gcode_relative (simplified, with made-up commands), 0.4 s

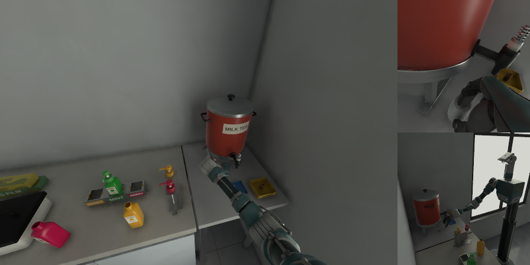R 609 -292 49, 34 0 -94, -2 -100 -1, 34, tips 15 21 124, 24 72 125, 6 69 125, -10 40 62, -21 39 56. Base. Camera 139 -28 723, 78 -22 -58, -28 -96 0

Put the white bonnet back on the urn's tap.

G91 G1 X-13.8 Y-3.7 Z79.8 A0.0 B-0.2 C12.4 S19.0
M100 (thumb) 1.3 5.7 -1.8
M100 (index) -0.7 -1.9 -1.1
M100 (middle) 0.0 -2.0 -1.2
M100 (ring) 0.2 0.7 -4.1
M100 (little) -0.3 1.2 -2.4
